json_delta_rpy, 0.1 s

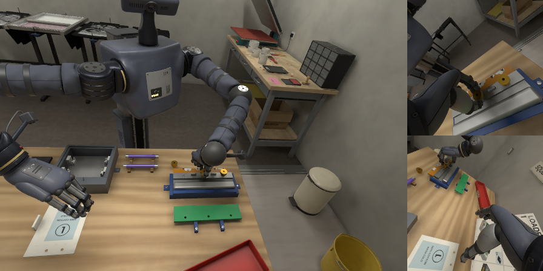R 329 -462 196, 0 0 -100, 80 60 0, 96, tips 15 -12 123, 21 106 124, 4 106 125, -13 107 122, -28 104 102. L 434 -36 69, 0 0 -100, 78 -63 0, 22, tips 15 -28 125, 24 -65 126, 7 -65 126, -10 -40 66, -21 -39 59. Base. Camera 733 -496 670, -46 64 -61, 74 66 13

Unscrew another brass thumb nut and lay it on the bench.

{"left": {"position": {"x": -0.1, "y": 0.3, "z": -0.5}, "grip": 0.08, "thumb": {"thumb_x": 0.5, "thumb_y": -4.5, "thumb_z": -2.2}, "index": {"index_x": -0.2, "index_y": 2.2, "index_z": -1.6}, "middle": {"middle_x": -0.5, "middle_y": 2.1, "middle_z": -1.2}, "ring": {"ring_x": 0.1, "ring_y": 0.0, "ring_z": -1.4}, "little": {"little_x": -0.3, "little_y": 0.0, "little_z": -1.7}}}
